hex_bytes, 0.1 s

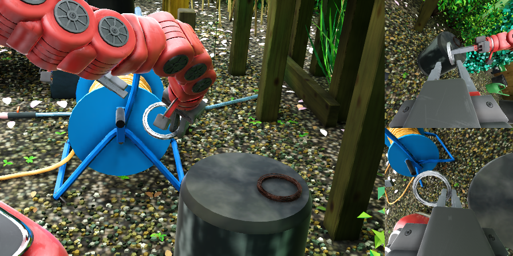R -7 455 893, -9 82 57, 80 40 -45, 11. L -139 395 968, 84 43 -32, 10 -71 -70, 38. Camera 857, 3 45 89, 100 -6 0

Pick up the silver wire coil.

8037BA819837828805FFE800800800800800800858
